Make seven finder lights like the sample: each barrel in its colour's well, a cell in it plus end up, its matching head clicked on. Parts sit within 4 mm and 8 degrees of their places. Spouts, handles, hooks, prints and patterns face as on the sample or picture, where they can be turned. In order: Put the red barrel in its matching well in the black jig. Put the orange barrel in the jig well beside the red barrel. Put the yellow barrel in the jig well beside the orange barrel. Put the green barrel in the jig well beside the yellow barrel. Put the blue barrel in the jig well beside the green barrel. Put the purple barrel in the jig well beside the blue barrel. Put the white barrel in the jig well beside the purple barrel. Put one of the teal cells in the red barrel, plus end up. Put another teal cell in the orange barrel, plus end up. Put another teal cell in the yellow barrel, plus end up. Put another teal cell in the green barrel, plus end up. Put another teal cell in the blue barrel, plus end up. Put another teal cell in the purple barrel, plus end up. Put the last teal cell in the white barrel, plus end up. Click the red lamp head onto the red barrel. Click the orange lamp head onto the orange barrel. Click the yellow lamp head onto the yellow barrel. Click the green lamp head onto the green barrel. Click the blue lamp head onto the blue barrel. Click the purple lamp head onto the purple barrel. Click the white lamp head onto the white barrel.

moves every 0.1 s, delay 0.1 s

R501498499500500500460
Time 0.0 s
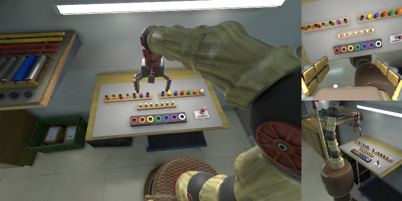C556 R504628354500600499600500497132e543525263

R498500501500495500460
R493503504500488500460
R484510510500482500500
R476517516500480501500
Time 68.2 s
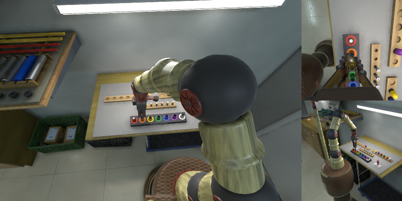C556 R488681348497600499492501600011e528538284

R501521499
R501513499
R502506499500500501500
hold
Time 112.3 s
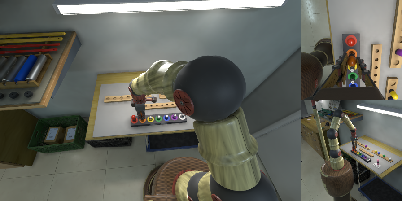C556 R488684348501600499492501600025e527540285

hold
hold
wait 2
R502498499
hold
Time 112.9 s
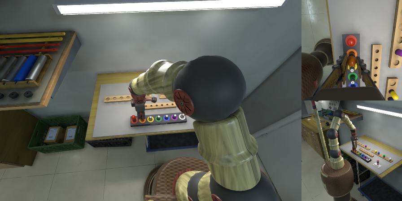C556 R488684348501600499492501600025e527540285

hold
hold
R500504499
R500510499
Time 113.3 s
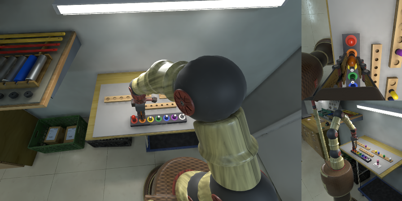C556 R488684348501600499492501600025e527540285

R501513498
R501513499
R502514498
R502515498
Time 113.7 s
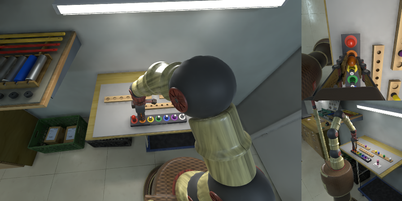C556 R488688348501600499492501600025e525542288

R501515498
hold
hold
R501505498500500500513
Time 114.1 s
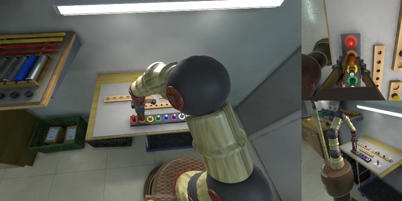C556 R487690349501600499492501600025e523543291

R502500498
R502498498
hold
R502498497
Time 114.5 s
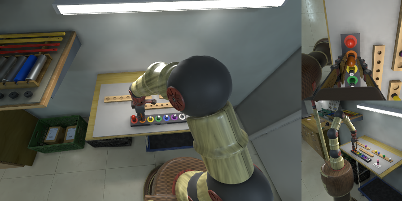C556 R488689348502600499492501600031e524542289

hold
hold
hold
hold
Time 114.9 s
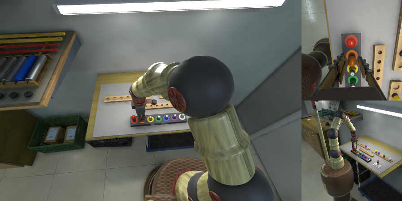C556 R488689348501600499492501600038e525542288

R501488499
R501475499
R503459501
R508454505
R518465519
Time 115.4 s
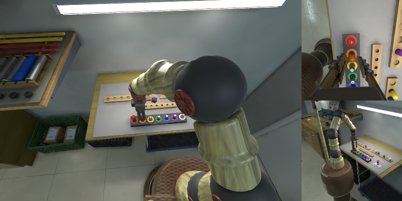C556 R488683348501600499492501600038e528539283

R529486531
R536504539
R538510541500500500500
R539511539
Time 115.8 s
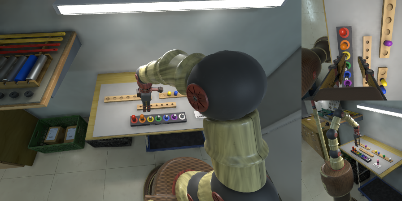C556 R497673359501600499491501600038e532537287

R538510538
R538509538
R538510539
R538510540
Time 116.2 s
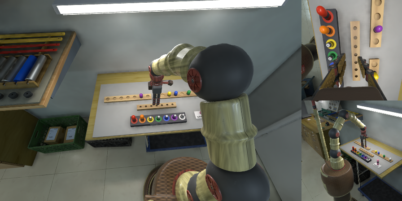C556 R512678375500600499491501600038e536542297

R538511540
R538511539
R538511537
R533510534
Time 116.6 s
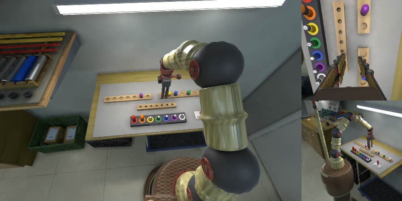C556 R527683390500600499491501600038e540549309

R527510528
R517510517
R509510508
hold
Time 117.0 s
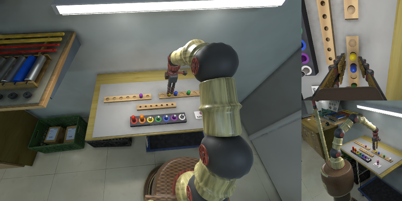C556 R537688402500600499491501600038e544555317

R502501499
hold
hold
hold
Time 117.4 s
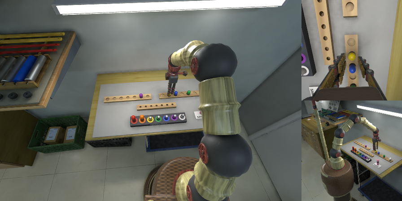C556 R538689403501600499491501600038e545556319

hold
R501509500
R501518500
R501523499
